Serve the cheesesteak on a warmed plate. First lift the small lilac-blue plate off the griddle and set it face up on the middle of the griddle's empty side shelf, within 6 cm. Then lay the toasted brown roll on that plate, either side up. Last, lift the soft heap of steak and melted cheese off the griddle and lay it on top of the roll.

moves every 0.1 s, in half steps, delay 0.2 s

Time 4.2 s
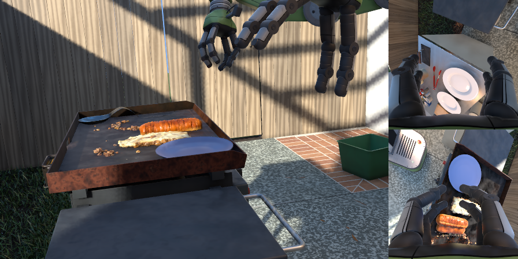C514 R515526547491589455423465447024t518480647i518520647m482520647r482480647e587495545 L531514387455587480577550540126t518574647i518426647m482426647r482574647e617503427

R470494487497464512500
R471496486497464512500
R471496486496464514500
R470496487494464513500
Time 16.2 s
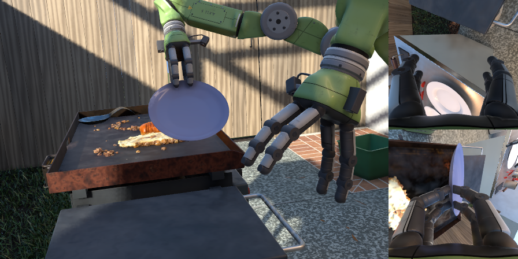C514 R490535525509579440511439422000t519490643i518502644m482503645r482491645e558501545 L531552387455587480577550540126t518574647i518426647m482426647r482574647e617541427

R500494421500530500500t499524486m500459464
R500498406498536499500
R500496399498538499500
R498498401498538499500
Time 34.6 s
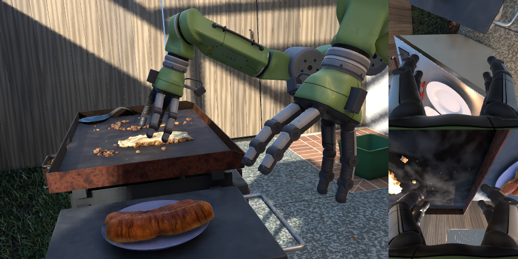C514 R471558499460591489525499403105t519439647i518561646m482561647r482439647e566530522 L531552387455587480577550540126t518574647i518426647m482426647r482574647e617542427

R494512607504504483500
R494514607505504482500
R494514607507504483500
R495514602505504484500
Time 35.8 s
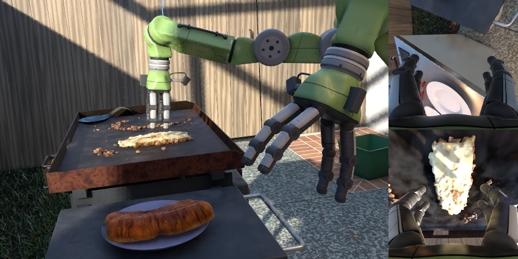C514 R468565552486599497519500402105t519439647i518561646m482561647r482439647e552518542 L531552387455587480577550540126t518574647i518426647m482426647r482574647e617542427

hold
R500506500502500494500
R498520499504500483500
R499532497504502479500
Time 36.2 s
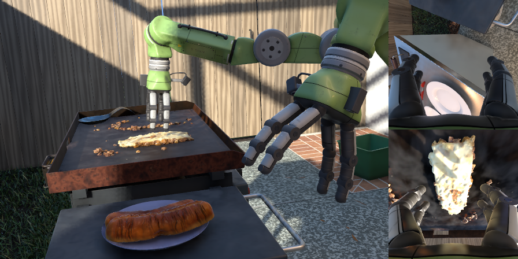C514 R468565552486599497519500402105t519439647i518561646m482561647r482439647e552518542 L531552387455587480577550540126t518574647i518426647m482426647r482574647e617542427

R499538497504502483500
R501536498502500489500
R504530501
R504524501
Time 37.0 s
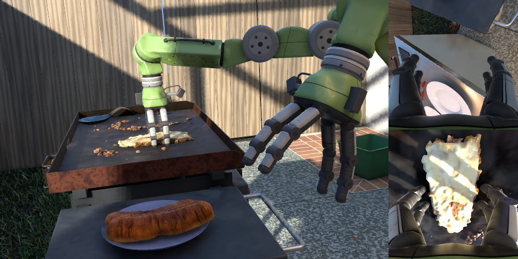C514 R468577552500600500519500402106t519439647i518561646m482561646r482439646e544515541 L531552387455587480577550540126t518574647i518426647m482426647r482574647e617542427

hold
Rt500507500i500494500m500494500r500506500
R503508499t500513500i500488500m500488500r500512500
Ri500487500m500487500r500513500
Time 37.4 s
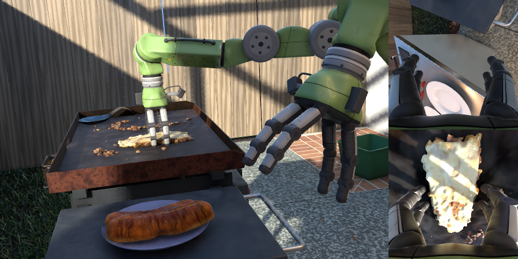C514 R468577552500600500519500402106t519439647i518561646m482561646r482439646e544515541 L531552387455587480577550540126t518574647i518426647m482426647r482574647e617542427

Ri500486500m500487500r500514500
Ri500486501m500486501r500514501
Rt500505500i500486501m500486501r500514501
Rt500506500i500487501m500487501r500513501
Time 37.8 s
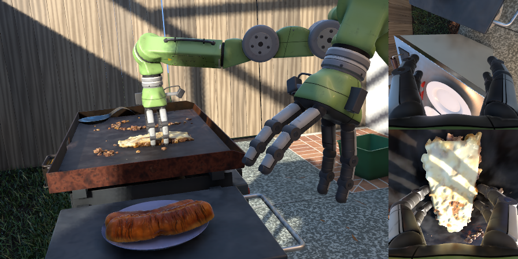C514 R467577552500600500518500402088t519449646i518553646m482553646r482447646e544515541 L531552387455587480577550540126t518574647i518426647m482426647r482574647e617542427

Rt500508500r500512500
Rt500509500i500499500m500495500r500501500
Rt500509500m500495500
Rt500499500r500499500
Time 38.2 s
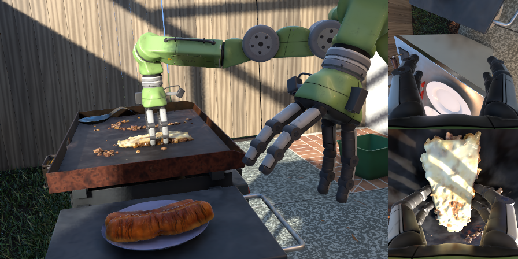C514 R467577551499600500518500402078t519453646i518547647m482545647r482452647e544515541 L531552387455587480577550540126t518574647i518426647m482426647r482574647e617542427

Rt500496500i500499500
Ri500499500
hold
hold
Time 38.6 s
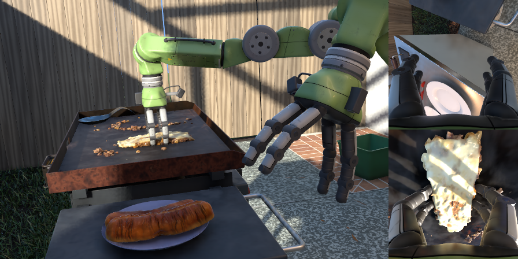C514 R467577551499600500519500402080t519453647i518549646m482546646r482451646e544515541 L531552387455587480577550540126t518574647i518426647m482426647r482574647e617542427

Rt500505500i500492500m500493500r500508500
Rt500510500i500485500m500486499r500515500
Rt500514499i500479499m500480498r500521499
Rt500513499i500480499m500480498
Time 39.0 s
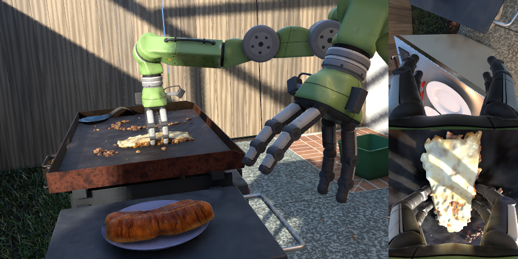C514 R467577551499600500519500402081t519452647i518549646m482545646r482450646e544515541 L531552387455587480577550540126t518574647i518426647m482426647r482574647e617542427

Rt500513498i500480498m500481497r500521498
R504500501t500513498i500480498m500482497r500521498
R504480501t500513498i500480497m500483497
R504458498499500502500t500513498i500481497m500484497r500519497e506492499
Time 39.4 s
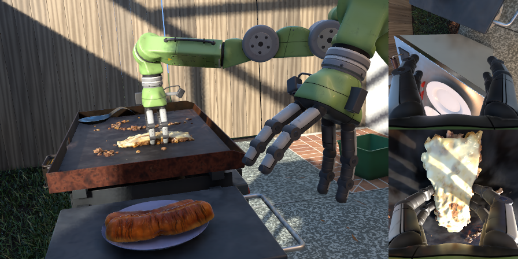C514 R467577552499600500518500402066t519460646i518542646m482536646r482457646e544515541 L531552387455587480577550540126t518574647i518426647m482426647r482574647e617542427

R503440495500500507500t500510499i500487498m500488498r500513498
R508428491498500513500t500507500i500492500m500492500r500509499
R510416485495500523500t500504500i500496500m500495500r500506500
R508418484495500526500t500503500i500497500m500497500r500504500
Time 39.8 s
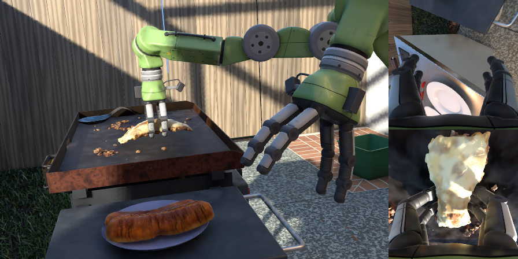C514 R467571551498600500518500402044t519469645i518529645m482527645r482469645e545514541 L531552387455587480577549540126t518574647i518426647m482426647r482574647e617542427

R509434487496500521500t500503500i500496500m500497500r500504500
R506456492496500514500t500502500i500497500m500497500r500504500
R502478497m500497500r500503500
Ri500496499
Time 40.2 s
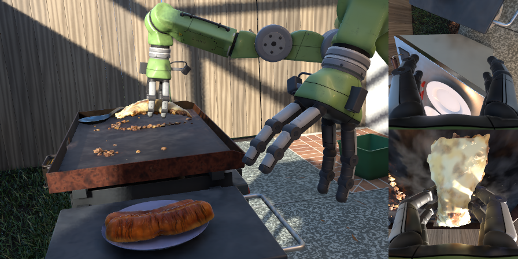C514 R468555548482598497518500402048t519468646i518532647m482529646r482467647e553515540 L531552387455587480577550540126t518574647i518426647m482426647r482574647e617542427

Rt500503500i500496499m500496499r500504499
R503498499t500503500m500496499r500504499
hold
Rt500503499i500495499
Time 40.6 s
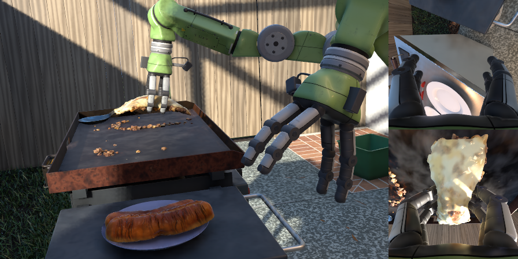C514 R468553548480598496518500402052t519467647i518535647m482531647r482465647e554515540 L531552387455587480577550540126t518574647i518426647m482426647r482574647e617542427

R504498498
hold
hold
hold
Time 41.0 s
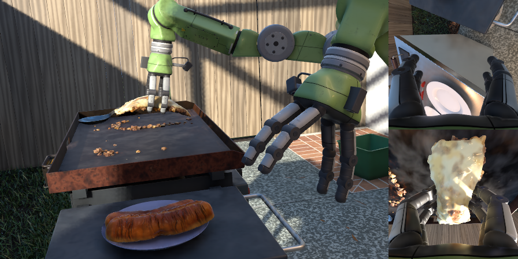C514 R468553548480598496518500402055t519465647i518536647m482533647r482464647e554515540 L531552387455587480577550540126t518574647i518426647m482426647r482574647e617542427

Rt500504500
R505494484501500503500
R509492458498500506500
R512488427498498511500
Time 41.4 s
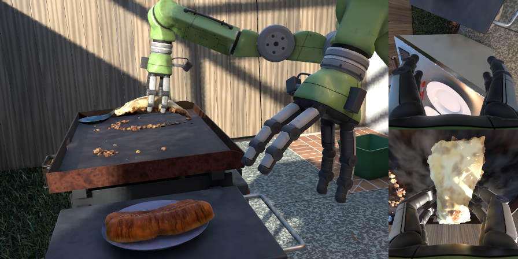C514 R468553548480598496518500402055t519465647i518536647m482533647r482464647e554515540 L531552387455587480577550540126t518574647i518426647m482426647r482574647e617542427

R517486401498498513500
R518486390498498513500
R518486385496496514500
R518486385496496514500
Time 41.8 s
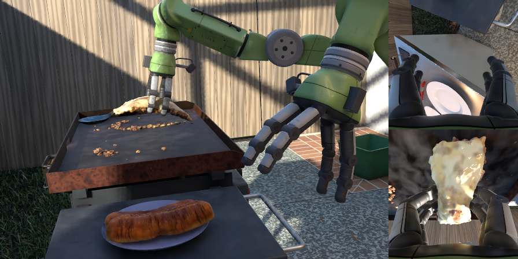C514 R470552535473596495519500402055t519465647i518536647m482533647r482463647e559519534 L531552387455587480577550540126t518574647i518426647m482426647r482574647e617542427

R517486387497496512500
R517488387497498512500e517520456 Le498498499
R517492387497498512500
R519496388497496508500
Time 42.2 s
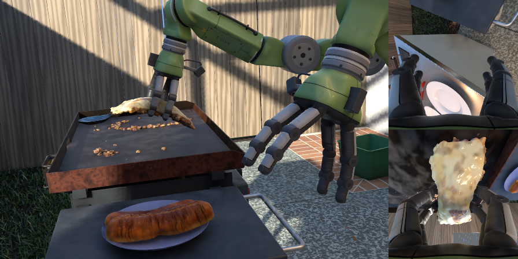C514 R473550514465593493521500402055t519465647i518537647m482533647r482463647e565523525 L531552387455587480577550540126t518574647i518426647m482426647r482574647e617542427

R517494387497496508500
R517496387498496506500
R517498387498498506500
R516500388498498503500
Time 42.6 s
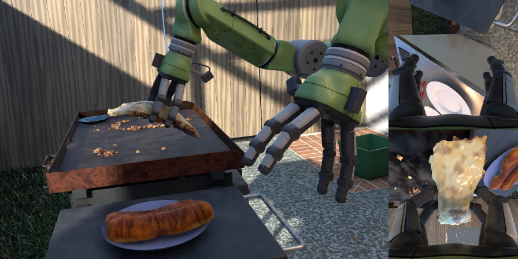C514 R476548487458590490523500403055t519465647i518537647m482533647r482463647e568525515 L531552387455587480577550540126t518574647i518426647m482426647r482574647e617542427

R517502387498496503500
R516504388
R516512388498498503500
R514526395498498503500
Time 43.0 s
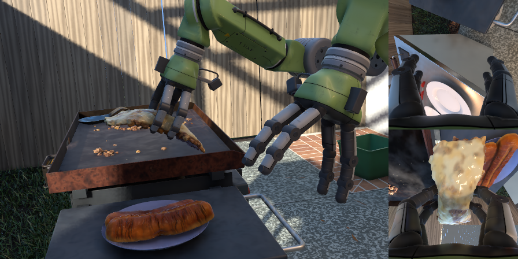C514 R479549463456589489525500403055t519465647i518537647m482533647r482463647e568524505 L531552387455587480577550540126t518574647i518426647m482426647r482574647e617542427

R510548408
R505560427499498502500
R501562451
R499552473
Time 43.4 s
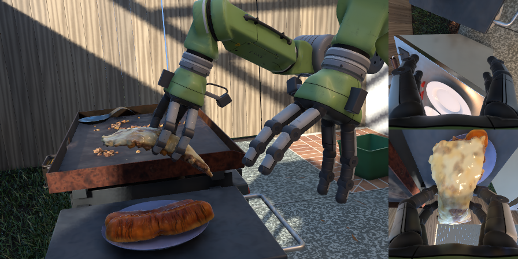C514 R481555441455589488526500403055t519465647i518537647m482533647r482463647e568522494 L531552387455587480577550540126t518574647i518426647m482426647r482574647e617542427

R498542489
R497536498
R497534501
R496536502
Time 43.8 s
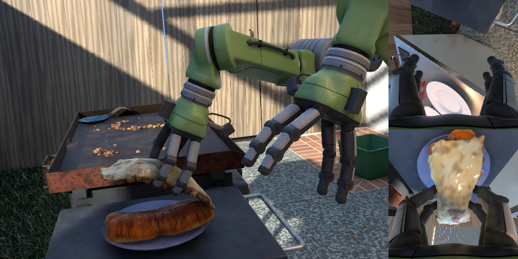C514 R481567433455588488526501403055t519465647i518537647m482533647r482463647e567524490 L531552387455587480577550540126t518574647i518426647m482426647r482574647e617542427

R496534502
R496528502t500501500i500497500m500498500r500503500
Rt500491501i500508501m500510501r500492501
Rt500479500i500520500m500522500r500481500
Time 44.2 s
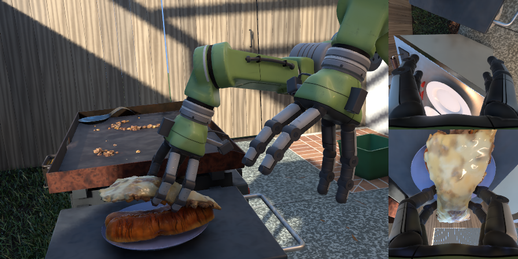C514 R480573433455588488526500404055t519465647i518536647m482533647r482463647e567526490 L531552387455587480577550540126t518574647i518426647m482426647r482574647e617542427

R503496502t500477499i500521500m500523499r500480499
Rt500481498i500518499m500520498r500484498
Rt500491499i500509499m500510499r500492499
Rt500498499i500503499m500503499
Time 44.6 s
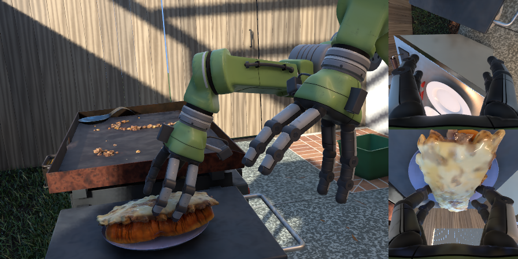C514 R479576433455588488526500404089t519447648i518553647m482551648r482447648e567527490 L531552387455587480577550540126t518574647i518426647m482426647r482574647e617542427

Rt500501500i500499500
Rm500499500r500501500
hold
hold
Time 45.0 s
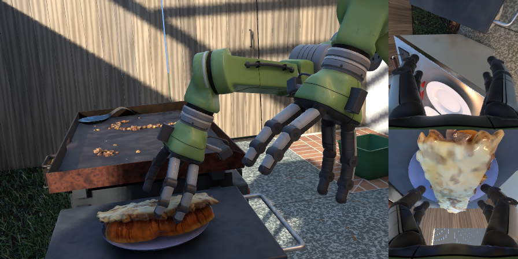C514 R479576433455588488526500404105t519439646i518561647m482560646r482439647e567527490 L531552387455587480577550540126t518574647i518426647m482426647r482574647e617542427

hold
hold
hold
R499498504
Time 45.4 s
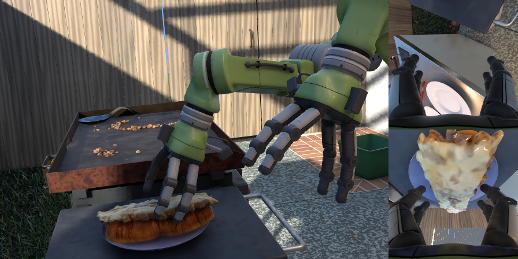C514 R479576433455588488526500404105t519439646i518560647m482560647r482440647e567527490 L531552387455587480577550540126t518574647i518426647m482426647r482574647e617542427

hold
hold
hold
R507474504
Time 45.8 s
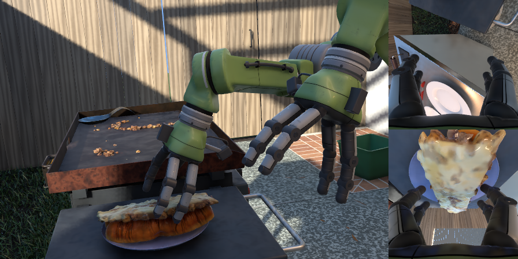C514 R479576433455588488526500404105t519439646i518560647m482560647r482440647e567527490 L531552387455587480577550540126t518574647i518426647m482426647r482574647e617542427

R511450505
R518432509
R527434518499500502500
R542434535499500504500
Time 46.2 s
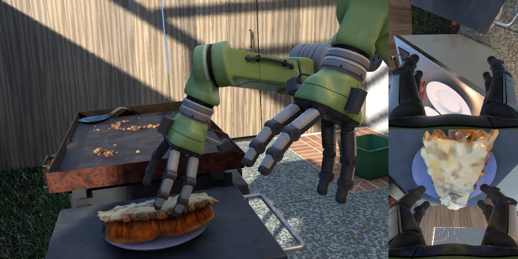C514 R480571433454588488526500404105t519439646i518560647m482560647r482440647e567526491 L531552387455587480577550540126t518574647i518426647m482426647r482574647e617542427

R556440549499500504500
R564444559499500504500
R566446563499500504500
R562450558499500504500
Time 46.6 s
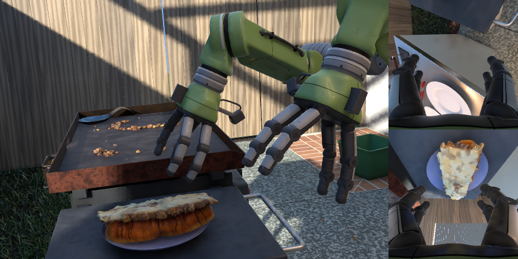C514 R487558439452587487527500404105t519439646i518560647m482560647r482440647e574527495 L531552387455587480577549540126t518574647i518426647m482426647r482574647e617542427

R557454552499500504500
R543466540501502503500
R530478527501502503500
R514488514
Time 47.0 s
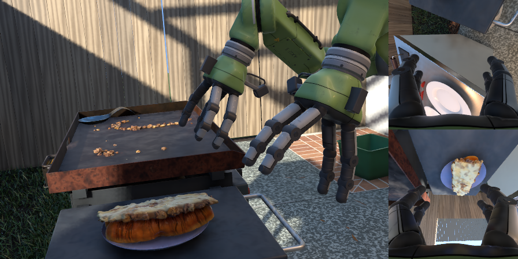C514 R499549449449585485527500404105t519439646i518560647m482560647r482440647e584531504 L531552387455587480577550540126t518574647i518426647m482426647r482574647e617542427

hold
hold
hold
R503500502
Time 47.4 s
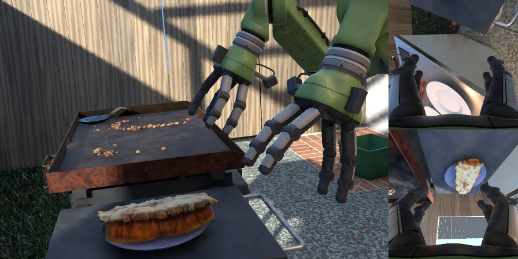C514 R504544454447583486526500404105t519439646i518560647m482560647r482440647e587531507 L531552387455587480577550540126t518574647i518426647m482426647r482574647e617542427

hold
hold
hold
hold
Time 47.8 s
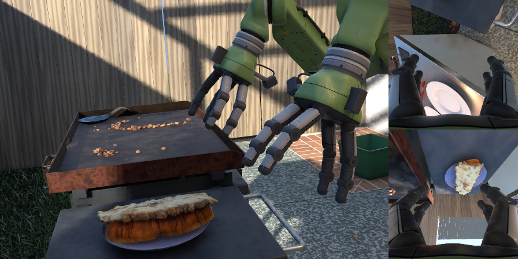C514 R504545454447584486526500404105t519439646i518560647m482560647r482440647e587531507 L531552387455587480577550540126t518574647i518426647m482426647r482574647e617542427

hold
hold
hold
hold
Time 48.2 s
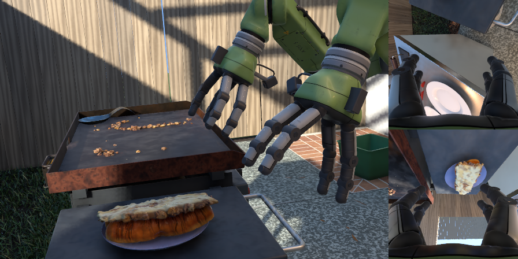C514 R504545454447584486526500404105t519439646i518560647m482560647r482440647e587531507 L531552387455587480577550540126t518574647i518426647m482426647r482574647e617542427

hold
hold
hold
hold
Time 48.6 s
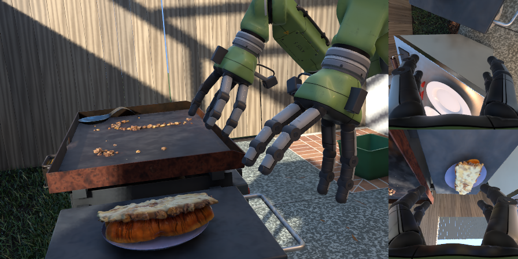C514 R504545454447584486526500404105t519439646i518560647m482560647r482440647e587531507 L531552387455587480577550540126t518574647i518426647m482426647r482574647e617542427

hold
hold
hold
hold
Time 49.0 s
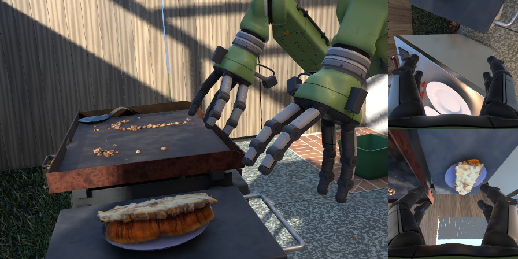C514 R504545454447584486526500404105t519439646i518560647m482560647r482440647e587531507 L531552387455587480577550540126t518574647i518426647m482426647r482574647e617542427

done
